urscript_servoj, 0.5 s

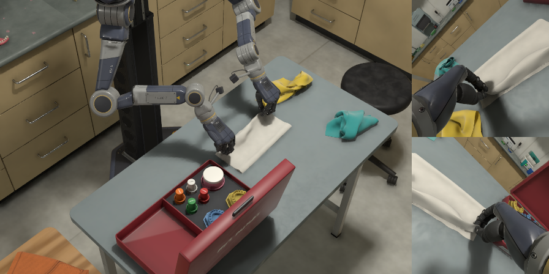R joints 58 32 -97 96 7 -63 43, 481 -128 838, 0 0 -100, 100 7 0, 0, tips 17 44 122, 24 57 125, 6 54 124, -10 43 56, -22 42 51. L joints 53 35 -99 96 6 -65 52, 475 112 837, 0 0 -100, -100 4 0, 0, tips 15 -38 125, 26 -47 125, 8 -50 126, -10 -43 56, -22 -42 51. Torso joints 654. Base. Camera 1310 -1147 2353, -45 50 -74, 74 67 0
servoj([1.0089, 0.5542, -1.6892, 1.6764, 0.1300, -1.0942, 0.7469]) # right
rq_move(255) # right
set_thumb([0.017, 0.044, 0.122]) # right
set_index([0.024, 0.057, 0.125]) # right
set_middle([0.006, 0.054, 0.124]) # right
set_ring([-0.010, 0.043, 0.056]) # right
set_little([-0.022, 0.042, 0.051]) # right
servoj([0.9319, 0.6110, -1.7365, 1.6799, 0.1084, -1.1338, 0.9121]) # left
rq_move(255) # left
set_thumb([0.015, -0.038, 0.125]) # left
set_index([0.026, -0.047, 0.125]) # left
set_middle([0.008, -0.050, 0.126]) # left
set_ring([-0.010, -0.043, 0.056]) # left
set_little([-0.022, -0.042, 0.051]) # left
set_torso([0.654])
set_base([0.000, 0.000, 0.0000])

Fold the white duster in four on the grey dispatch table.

servoj([1.0130, 0.5446, -1.6990, 1.6535, 0.1192, -1.0715, 0.7490]) # right
set_thumb([0.017, 0.057, 0.116]) # right
set_index([0.022, 0.049, 0.122]) # right
set_middle([0.006, 0.047, 0.120]) # right
set_little([-0.021, 0.041, 0.052]) # right
servoj([0.9376, 0.6106, -1.7593, 1.6606, 0.0988, -1.1104, 0.9285]) # left
set_thumb([0.018, -0.062, 0.116]) # left
set_index([0.020, -0.037, 0.120]) # left
set_middle([0.005, -0.038, 0.120]) # left
set_ring([-0.011, -0.044, 0.056]) # left
set_little([-0.021, -0.042, 0.051]) # left
